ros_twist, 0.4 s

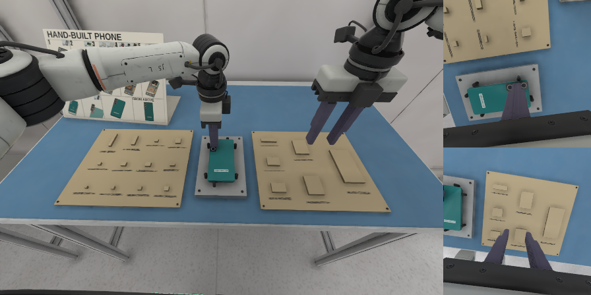R 450 -226 144, 0 0 -100, 2 -100 0, 40. L 516 38 47, 0 0 -100, 100 1 0, 0. Base. Head 2 50. Camera 147 3 455, 65 2 -76, 3 -100 0

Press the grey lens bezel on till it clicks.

right_twist: {linear: {x: 0.000, y: 0.000, z: 0.000}, angular: {x: 0.00, y: 0.00, z: 0.00}}
right_gripper: {position: 0.040}
left_twist: {linear: {x: 0.000, y: -0.001, z: -0.029}, angular: {x: 0.00, y: 0.00, z: 0.00}}
left_gripper: {position: 0.000}
cmd_vel: {linear: {x: 0.000, y: 0.000}, angular: {z: 0.000}}
head: {pan: 0.00, tilt: 0.00}
